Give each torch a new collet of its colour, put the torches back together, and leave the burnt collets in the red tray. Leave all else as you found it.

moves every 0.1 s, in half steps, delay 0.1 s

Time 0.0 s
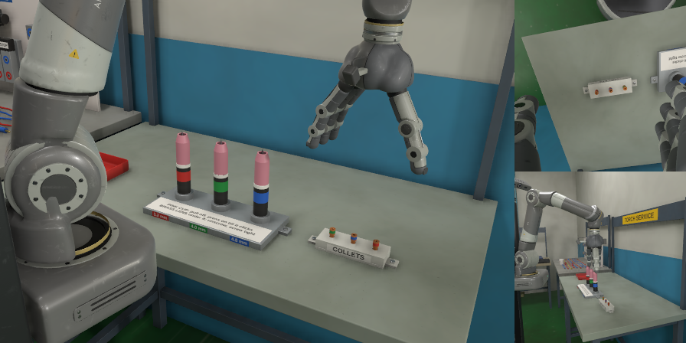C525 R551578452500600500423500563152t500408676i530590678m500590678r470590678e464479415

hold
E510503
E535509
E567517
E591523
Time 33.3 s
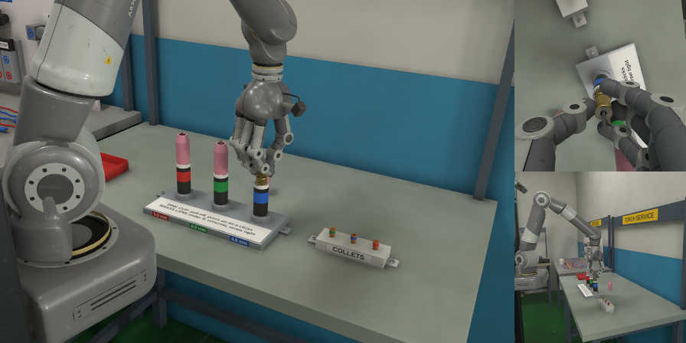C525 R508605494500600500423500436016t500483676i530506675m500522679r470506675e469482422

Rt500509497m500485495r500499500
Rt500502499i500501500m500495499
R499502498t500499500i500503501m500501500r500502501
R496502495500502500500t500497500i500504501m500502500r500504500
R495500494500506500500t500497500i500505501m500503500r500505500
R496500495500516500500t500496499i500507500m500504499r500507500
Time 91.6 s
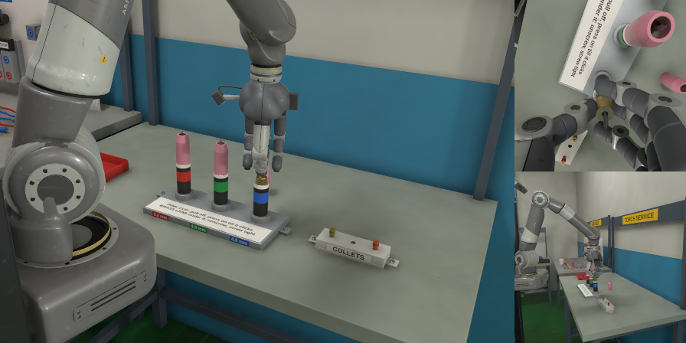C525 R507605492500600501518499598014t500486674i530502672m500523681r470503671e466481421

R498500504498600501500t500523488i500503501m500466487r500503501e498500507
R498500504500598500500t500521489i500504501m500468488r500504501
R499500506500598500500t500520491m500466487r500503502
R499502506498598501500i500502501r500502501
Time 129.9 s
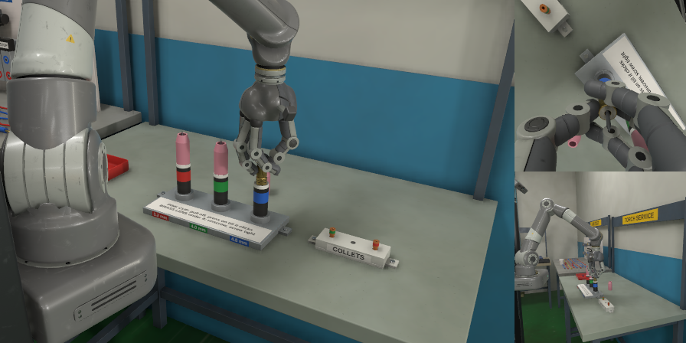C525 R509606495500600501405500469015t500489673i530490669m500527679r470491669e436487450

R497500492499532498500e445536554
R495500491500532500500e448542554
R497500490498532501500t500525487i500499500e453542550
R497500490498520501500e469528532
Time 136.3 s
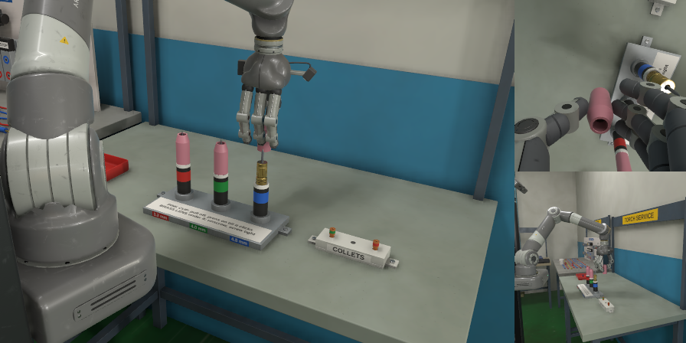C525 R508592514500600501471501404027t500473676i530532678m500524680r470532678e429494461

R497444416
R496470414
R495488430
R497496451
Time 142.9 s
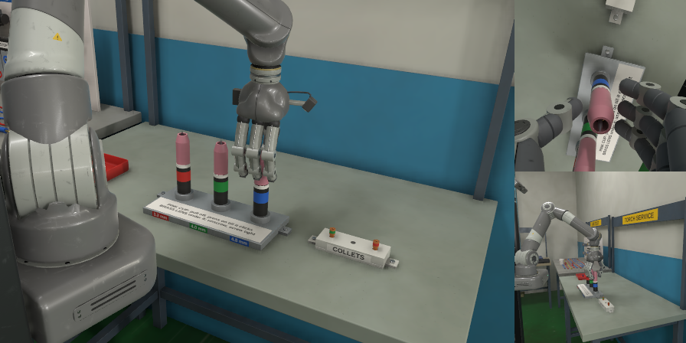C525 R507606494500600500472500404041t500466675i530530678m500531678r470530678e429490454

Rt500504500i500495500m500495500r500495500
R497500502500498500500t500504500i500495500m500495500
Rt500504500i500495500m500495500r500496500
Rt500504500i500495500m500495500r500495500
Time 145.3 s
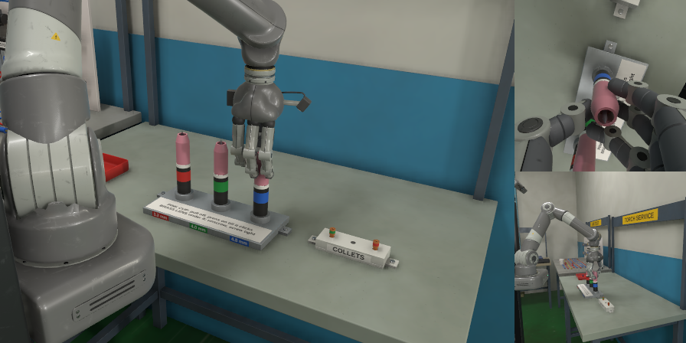C525 R505607495501600500476500403017t500483673i530518677m500524678r470493670e428490456

R501538502
hold
R502536499
R502536499
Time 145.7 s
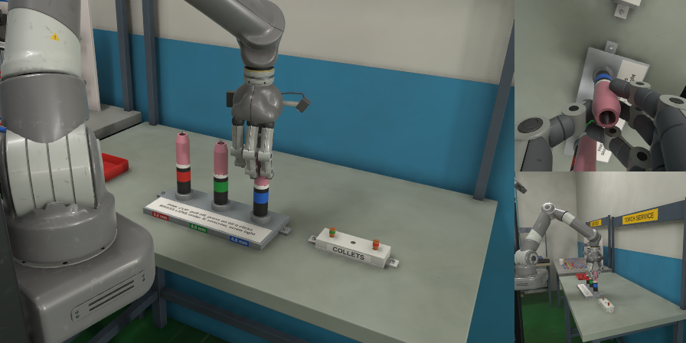C525 R505608496502600499476500403016t500485671i530519677m500525678r470493670e428491456

hold
R502536499
R502532499
R502520499
R502508499
R502498499
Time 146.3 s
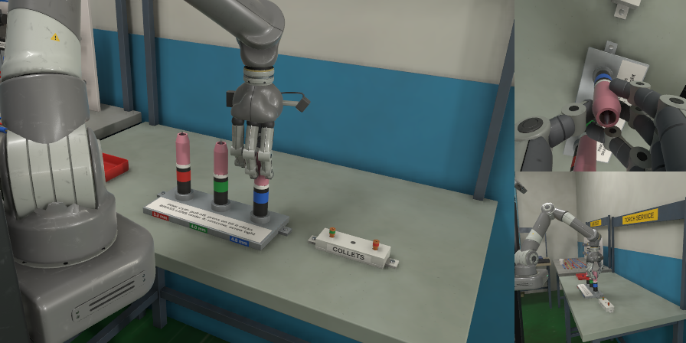C525 R505607496501600499476499403017t500485671i530519677m500525678r470493670e428491456

R502492499
R502492499
R502492499
hold
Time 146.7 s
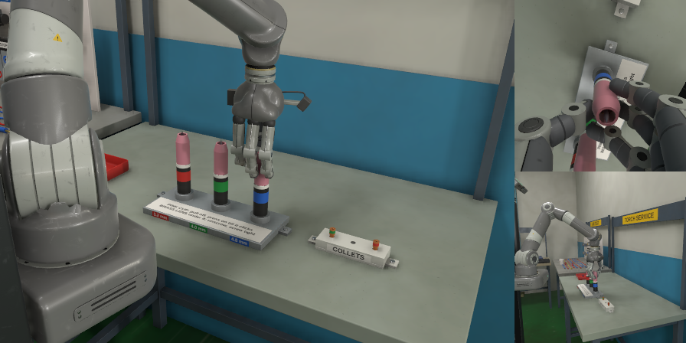C525 R505607495500600499476499403017t500484672i530519678m500525679r470493670e428490455

hold
Rt500518491i500485495m500484495
Rt500504498i500496499m500496499
R502494499502502499500t500499500i500501500m500501500r500501500
Rt500498500i500502500m500502500r500503501
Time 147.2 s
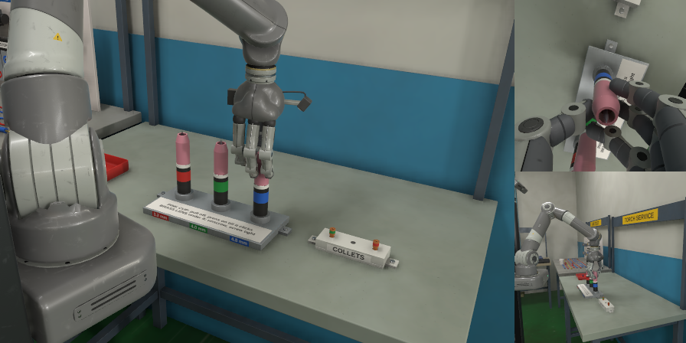C525 R505606495500600500476500403020t500483673i530520678m500526679r470493670e428490455

R500496500500502500500t500497499i500503499m500503499r500504500
Rt500495500i500505499m500504499r500509502
R498500494t500484502i500513500m500511499r500527506
R497500490t500486502i500510500m500507499r500529506
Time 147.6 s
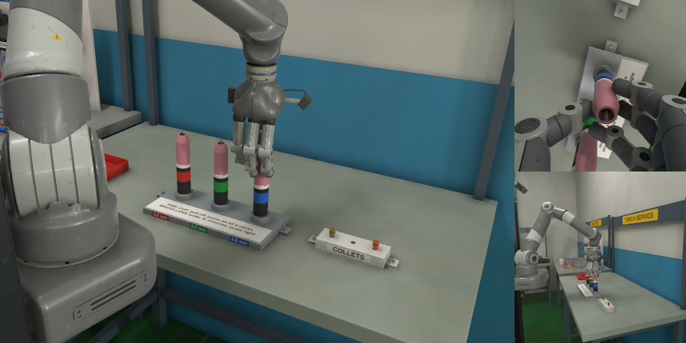C525 R505606495500600500475500403029t500478673i530525677m500530679r470500671e428489454

Rt500490502i500506501m500502500r500526505
Ri500501500m500497500r500515503
Rt500498501
Rr500504501
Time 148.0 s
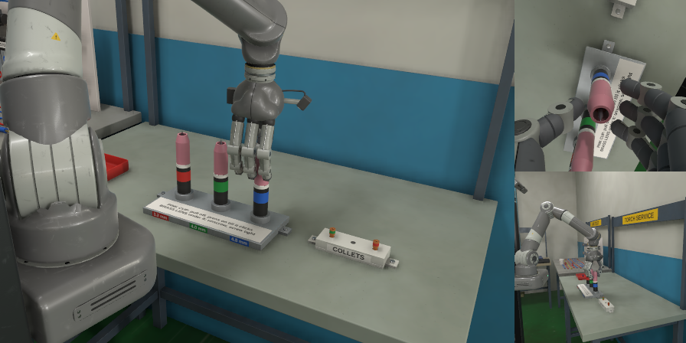C525 R505606494500600500475500403044t500466675i530533678m500534678r470530678e428489453

R500496500t500502500i500496500m500496500r500499500
R500478500t500508498i500496499m500495499r500495499
R500458500t500503500i500497500m500497500r500498500
R496438501t500509498i500495499m500495499r500495499
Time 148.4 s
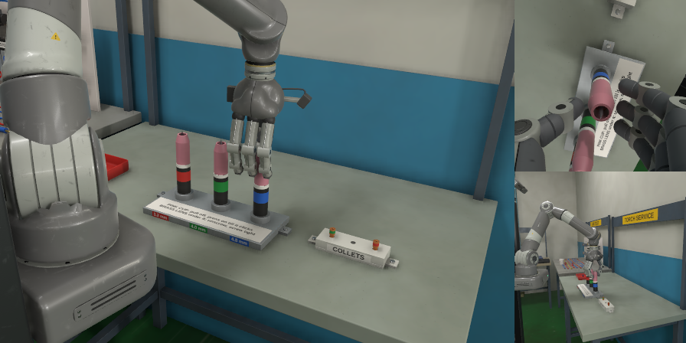C525 R505604494500600500475500403039t500468675i530530678m500530678r470529678e428488452

R488428504t500498501i500500501m500499500r500501500
R467444516
R444468526498498501500t500496501m500502500
R424488540498496501500
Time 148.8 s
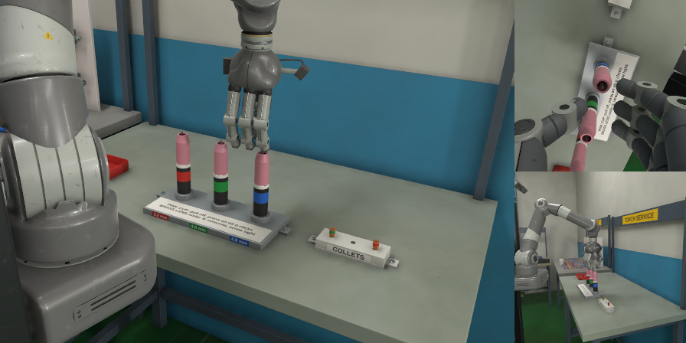C525 R500589496500600500475500403035t500470675i530529678m500528678r470528678e424484442

R415502544500496500500
R429524533
R455544520
R482556509
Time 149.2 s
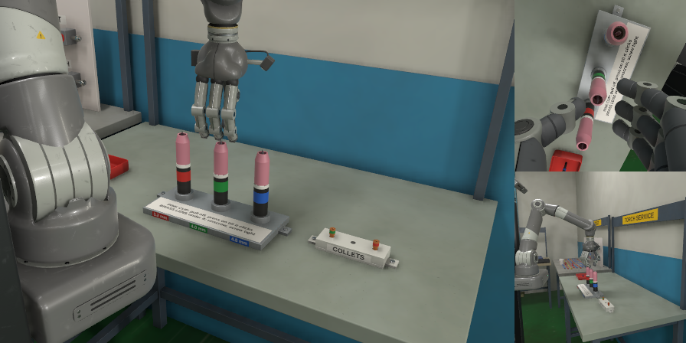C525 R484592504501600500477500403037t500469676i530529678m500529678r470529678e416486443

R497558502
R500554500
R499544498
R500524500
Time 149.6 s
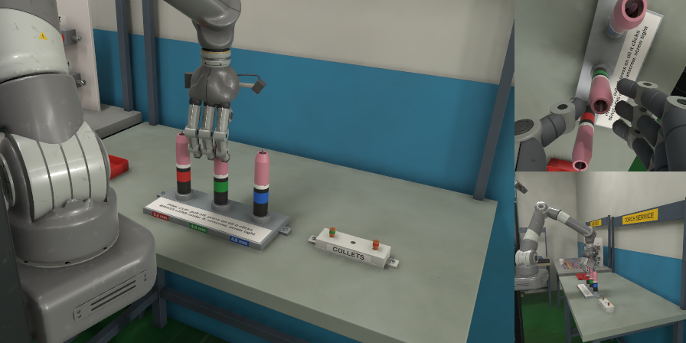C525 R482603505500600500477500403037t500469676i530529678m500529678r470529678e415489448

hold
hold
hold
Rt500504500i500494499m500496500r500496500
R500500500500498500500
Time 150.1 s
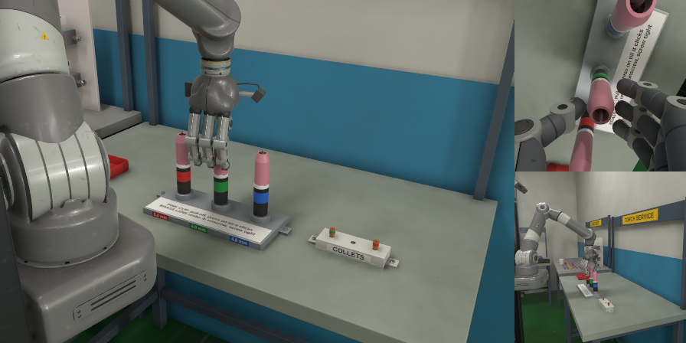C525 R482606505500600500477500403037t500469676i530529678m500529678r470529678e415490450

Rt500504501i500494500
Rt500504500i500496500m500496500r500496500
R500500500500498500500t500505500i500496500m500496500
Rt500505500i500495500m500496501r500496501
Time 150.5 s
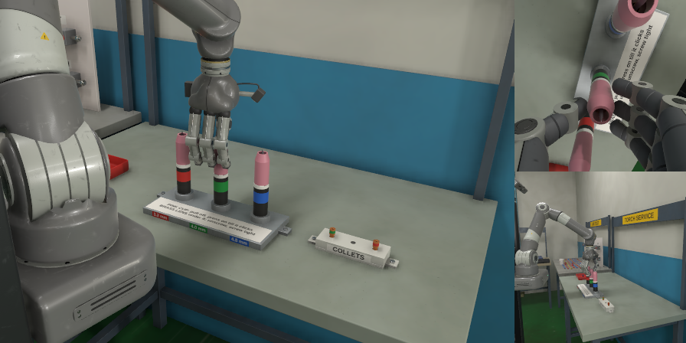C525 R482606505500600500478500402029t500473676i530523678m500525678r470525678e415490450

Rt500505500i500495500m500496500r500496500
R501500502t500502500i500495500m500495500r500496500
R501500502500498500500t500499500i500495500m500499500r500495500
Ri500501500r500495500
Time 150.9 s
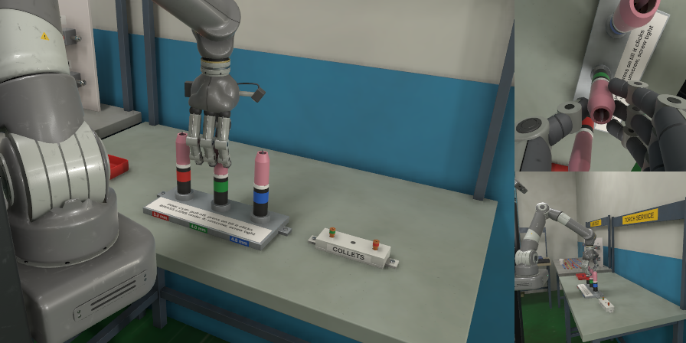C525 R482606506500600500479500402021t500477676i530518678m500521678r470519678e416490450

Ri500501500r500495500
R501502504500498500500r500495500
Rr500495500
Rr500495500
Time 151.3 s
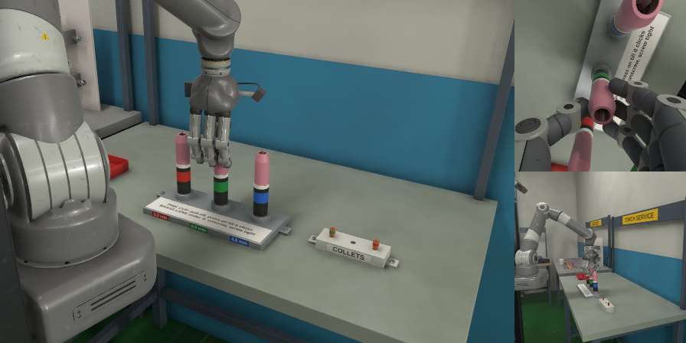C525 R482606506500600500481500402023t500476676i530519679m500523679r470513678e416490450

R502500503r500495500
R501500504500498500500t500502499i500498499r500500499
R501500504t500515495i500491497m500491497r500495497
R501496502t500527488i500484494m500483494r500488494
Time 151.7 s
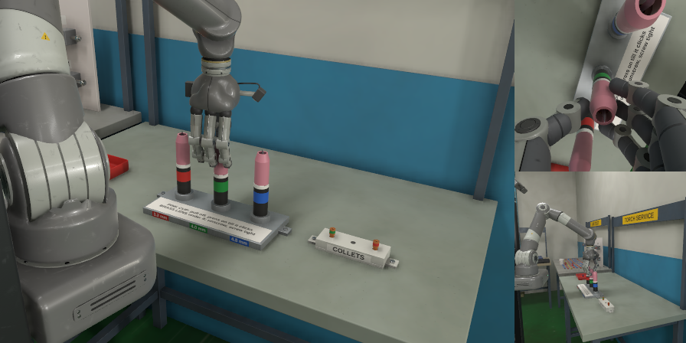C525 R482606506500600500481500402023t500477676i530519679m500523679r470509677e416490451

R500492503t500533482i500479491m500478491r500483492
R501488502i500479491m500477491r500488494
R501480502t500529484i500477491m500475491r500493497
R501480502m500474490
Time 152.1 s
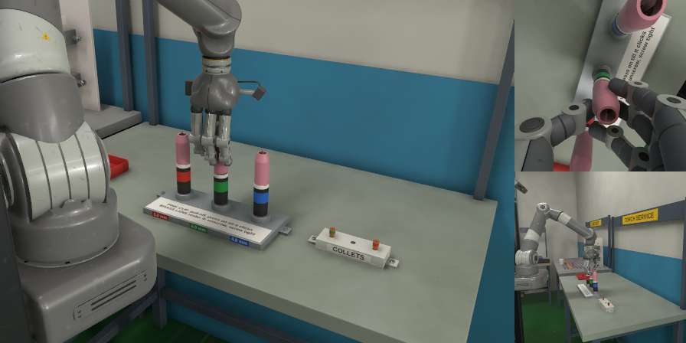C525 R482605506500600500481500402016t500484673i530518678m500524679r470494670e416490450

R500476500i500476490r500499500
R500470500
R500462500
R500454500
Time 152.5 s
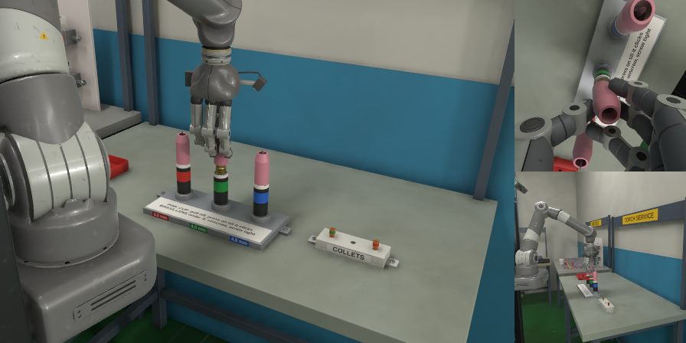C525 R483599506500600500481500402016t500485673i530519679m500524679r470492670e416487446

R498448501
R500448500
R500454500
R500466500t500527486m500473490
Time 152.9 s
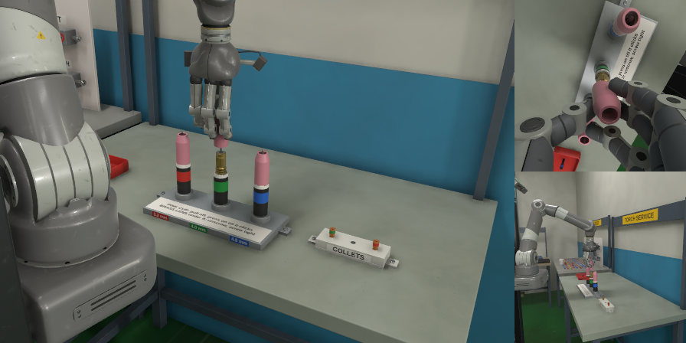C525 R482589506500600500482500402016t500485673i530519679m500524679r470492670e417485441

R500482500
hold
hold
hold
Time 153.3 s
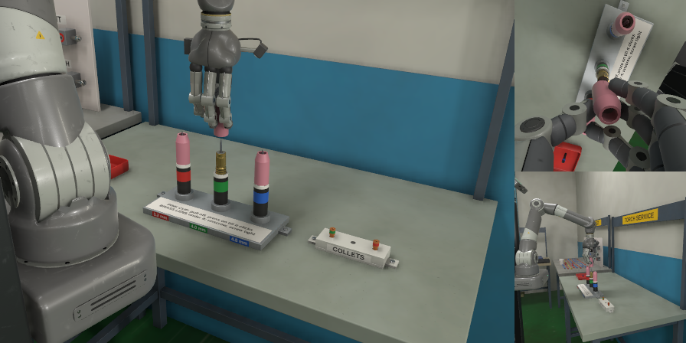C525 R482584506500600500482500402016t500485673i530519679m500524679r470492670e417484439

R501498520
R502500544
R503512574497498500500
R504526592494496499500
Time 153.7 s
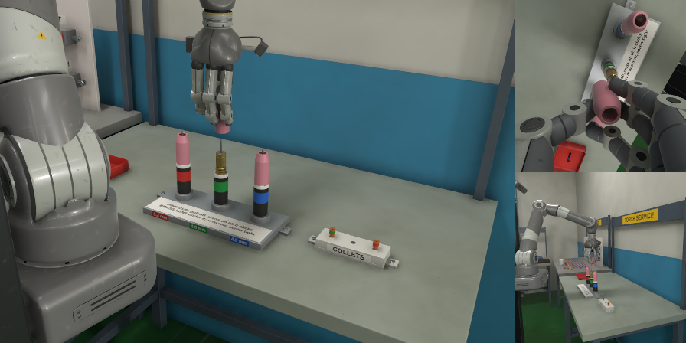C525 R483585516500600499482499402016t500485673i530519679m500524679r470492670e417488448

R505556590494496499500
R504582579494496499500
R504598566494496499500
R503606559494496499500t500526487i500475489m500473489
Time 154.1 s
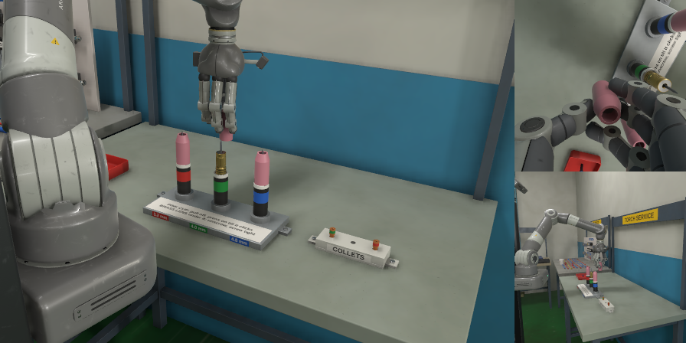C525 R483602533500600493485493401016t500485673i530519679m500524679r470492670e418504470

R502608554497496500500
R501604550497498500500
R502592534499498498500
R502576522
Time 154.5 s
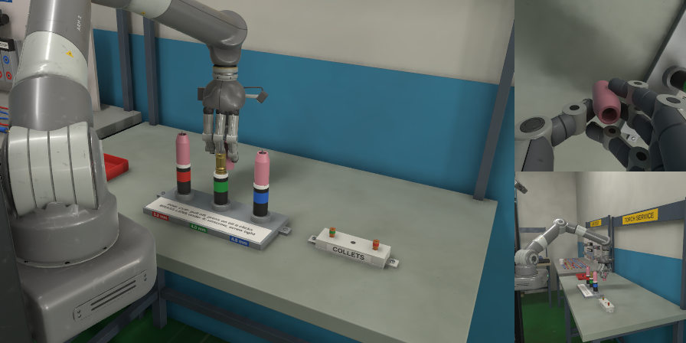C525 R484624544500599488487488401016t500485673i530518679m500524679r470492670e421520484

R499552508
R498532501
R502514499
hold
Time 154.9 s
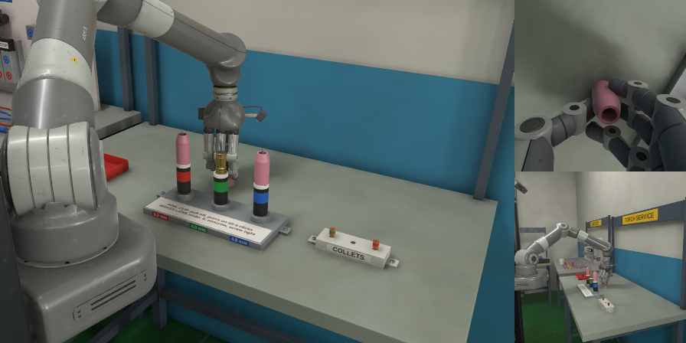C525 R484632545501599489487490401016t500485673i530518679m500524679r470492670e421524487

hold
Rt500520491i500481492m500479492
Rt500507497i500493498m500493498
R500502500500502500500t500499500i500501500m500501500r500501500
Rt500498500i500502500m500502500r500502500
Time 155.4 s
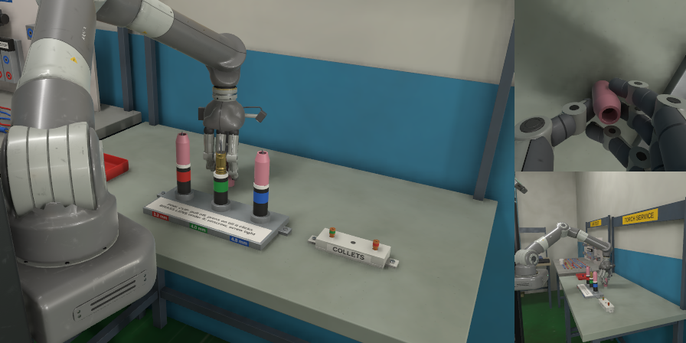C525 R484632545501599490487490401018t500484673i530520679m500525679r470492670e421524487

Rt500497500i500502500m500503500r500504501
R500502500500502500500t500496500i500503500m500503500r500505501
Rt500485501i500511499m500510499r500527505
Rt500482502i500513499m500511499r500526506
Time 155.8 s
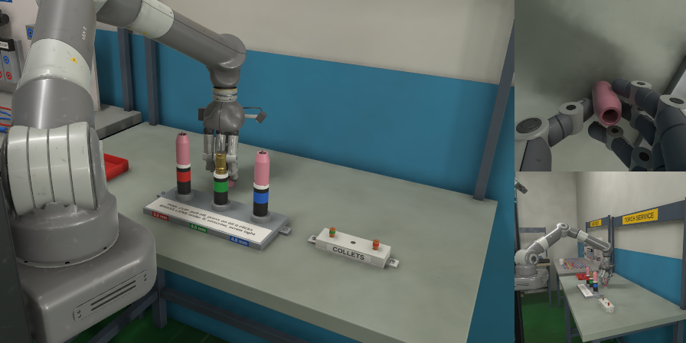C525 R484633545501599490486490402026t500480674i530523679m500529679r470497671e421524487

Rt500488502i500508499m500506499r500526506
Rm500499499r500518503
R500496500t500502501i500496500m500495500r500509502
R500478500m500495500
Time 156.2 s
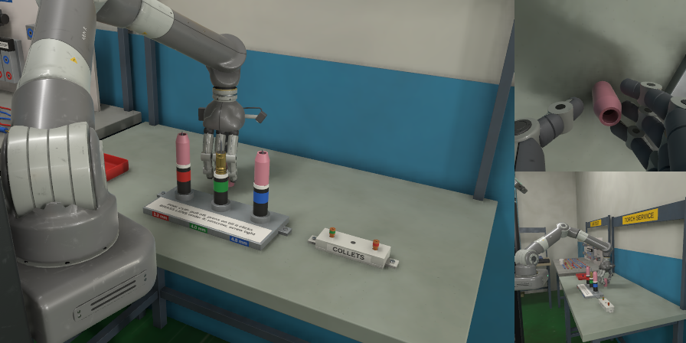C525 R484632545501599490486490402045t500467676i530532678m500535678r470529677e421524487

R502458499500504500500t500502500m500495500
R500436497503508500500t500502499m500499500r500499500
R499420493503510500500t500501500m500497500
R500410472503512500500m500498500
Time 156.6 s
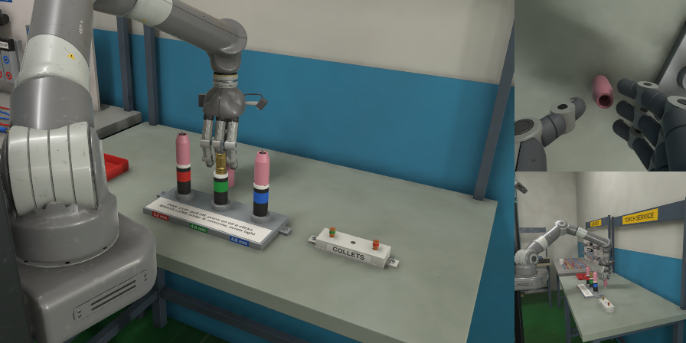C525 R484622545500600491482491402038t500469676i530529678m500531678r470529678e420520484

R501406453503514500500
R503404439503518500500
R502406429503520500500
R503418416503520500500
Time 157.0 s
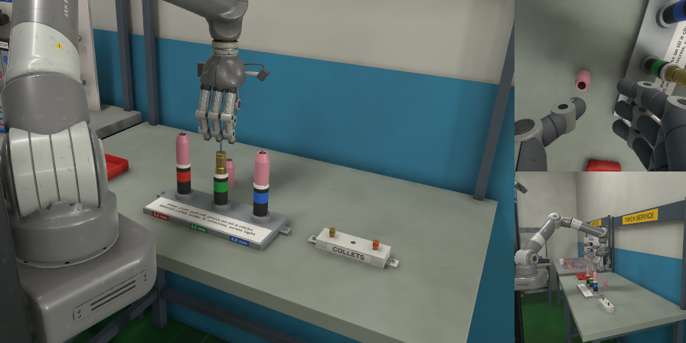C525 R484598532500600495468495405036t500469676i530529678m500529678r470529678e417503468

R504434405503520500500
R503462398503518500500
R503490403502516499500t500499500
R501520428502512499500
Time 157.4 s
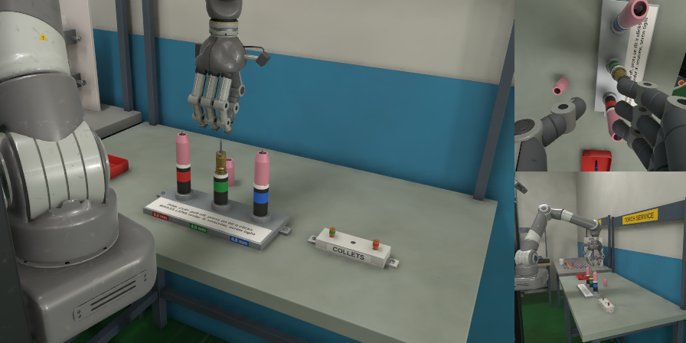C525 R485589511499600499455499411036t500469676i530529678m500529678r470529678e414490450

R501544456500510500500
R501556479499508498500
R502558493499506498500
R499552498500506500500
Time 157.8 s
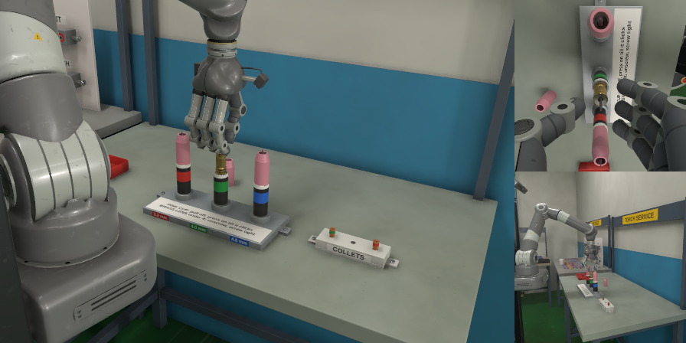C525 R485600505500600500450500414037t500469676i530529678m500529678r470529678e412491451

R500542500
R500524500502502499500
hold
hold
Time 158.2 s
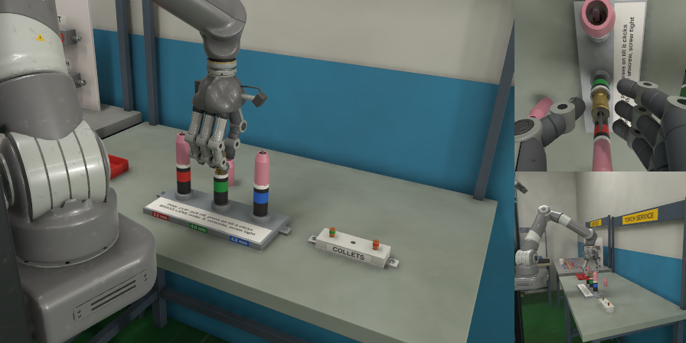C525 R485606505500600500448500415037t500469676i530529678m500529678r470529678e412493455

hold
Rt500505500i500495500m500496500r500496500
hold
R500500500500498500500t500505500i500495500m500495500r500496500
Rt500505500i500495500m500495500r500496500
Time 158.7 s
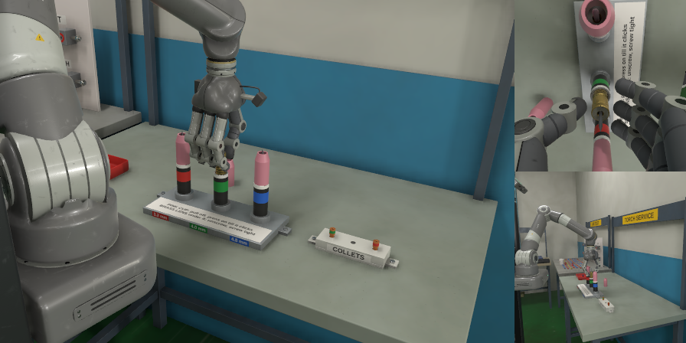C525 R485606505500600500448500415032t500471676i530526678m500526678r470526678e412493454

Rt500505500i500495500m500496500r500496500
R501500502500498500500t500505500i500495500m500495500r500496500
Rt500505500i500495500m500496500r500496500
R501500502t500505500i500495500m500501500r500496500
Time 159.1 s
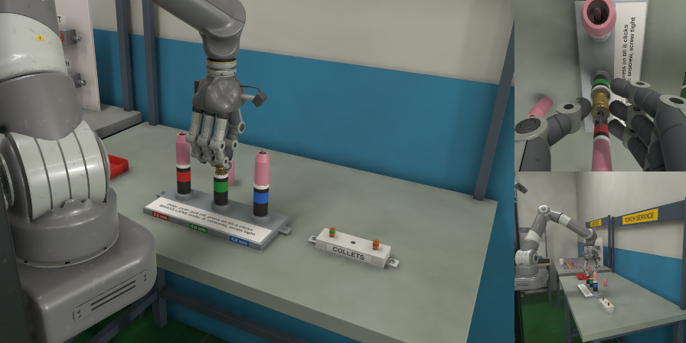C525 R485606505500600500449500414020t500478676i530519678m500521678r470521678e412493455

R502500503t500501500i500495500r500496500
R502500503500498500500i500494500r500496501
Rt500499500i500494500m500499500r500496501
R502500503500496500500i500494500m500499500r500495500
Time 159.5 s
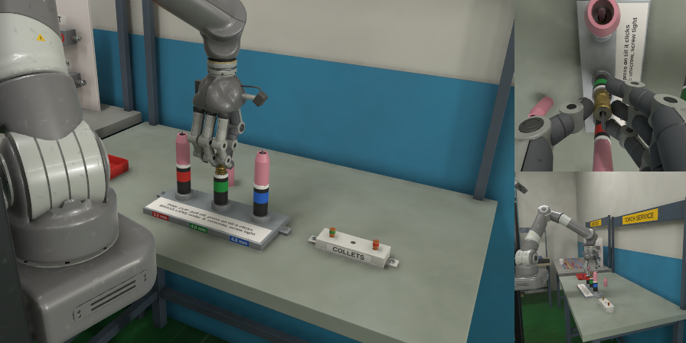C525 R485606505500600500450500413021t500479676i530513678m500524678r470516678e412494455

R502500503500486500500i500494500r500494500
R501500502500470500500r500494500
R497500500500436500500r500494500
R497500500500406500500t500514495i500494497m500491497r500494497
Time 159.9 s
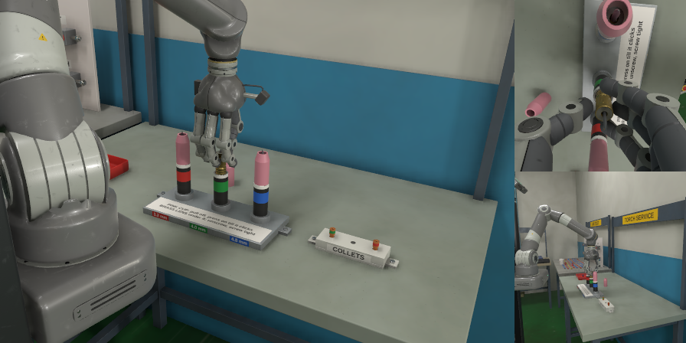C525 R485606506500600500467500406023t500479676i530507678m500525679r470510679e417491452

R496500501500392500500t500527487i500487493m500484494r500488493
R494498499500390500500t500534481i500483491m500479492r500484491
R495498497500390500500m500478491r500488493
R498498491500390500500t500527485m500474491r500493497
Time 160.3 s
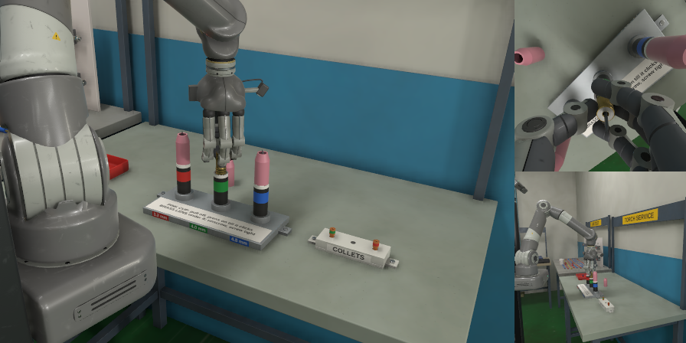C525 R484606506500600500546500411015t500488673i530493671m500526679r470496671e427485445

R500498490501390502500i500497499m500471490r500498500
R503498490501390502500
R504498492501392502500m500470489
R505498493500396500500r500499500
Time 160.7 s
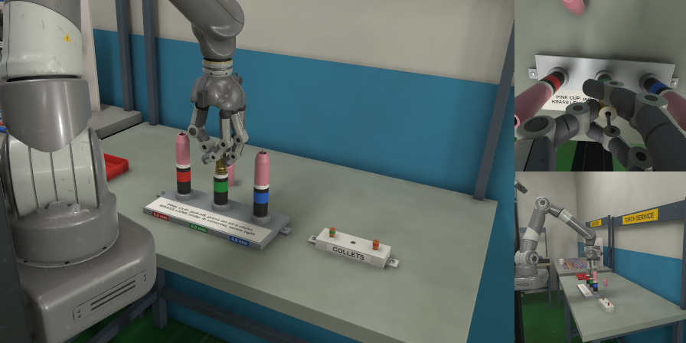C525 R483606505500600500597500476015t500489673i530488669m500527679r470492670e435482439

R507498492500396500500e517494486
R508498494501396502500e516496488
R508498497501398502500
R509498498501400502500
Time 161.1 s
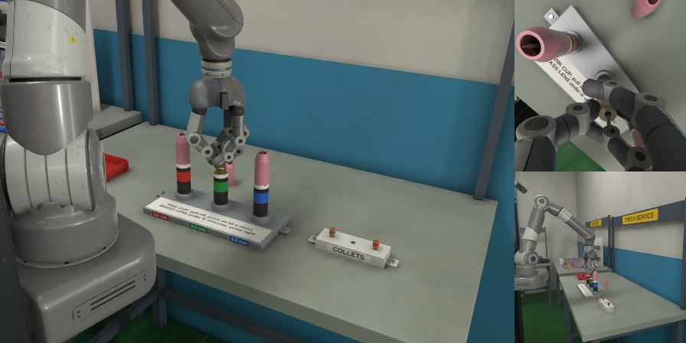C525 R483606503500600500585500553015t500489673i530488669m500527679r470491670e438481436

R507498499498400501500
R507498502498400501500
R507498502500400500500
R505498503500400500500
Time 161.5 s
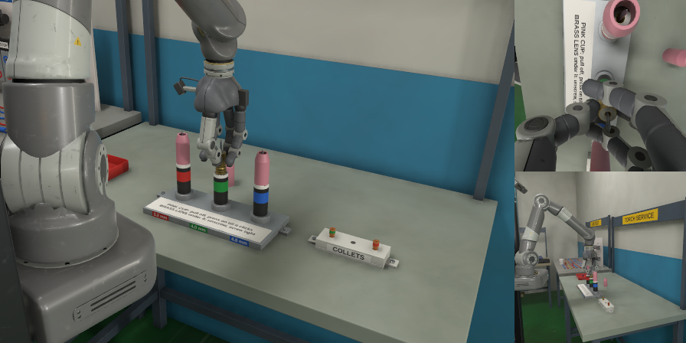C525 R485606503500600500524500597015t500489673i530488669m500527679r470491670e442480434

R504498505498400501500
R502498506498402501500t500525486i500499500m500469488
R502498506498402501500
R501498507500400500500e504502505
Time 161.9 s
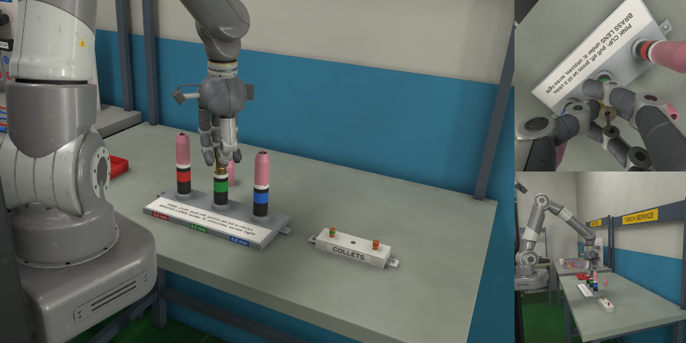C525 R486606503500600500450500587015t500489673i530488669m500527679r470491670e445480434

R498498507500400500500
R497498505498400501500
R497498505498400501500
R494498505500400500500
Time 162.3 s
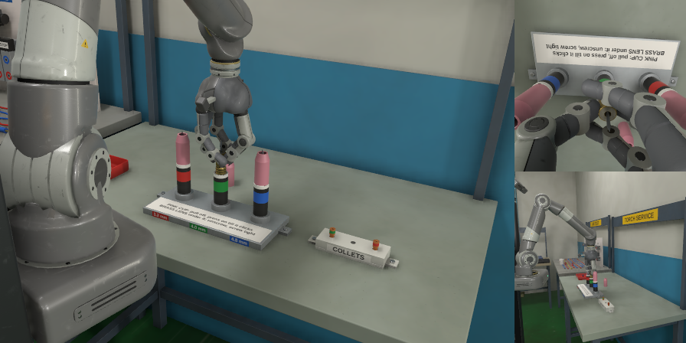C525 R487606504500600500404500527014t500489673i530487669m500527679r470491670e447480434

R492498503499400498500
R493498501499420498500
R493498498500460500500
Rt500525486m500468487
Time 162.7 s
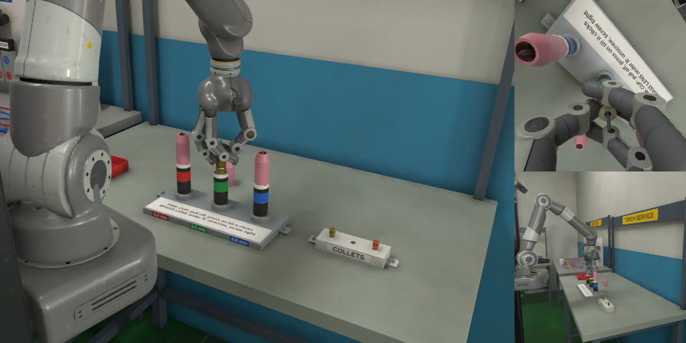C525 R487606506500600500406500466015t500489673i530487669m500527679r470491670e448480434

hold
hold
R493498495t500514493m500482494
R492498493t500501500m500498500
R488498492498504501500t500499500i500501500m500501500r500501500
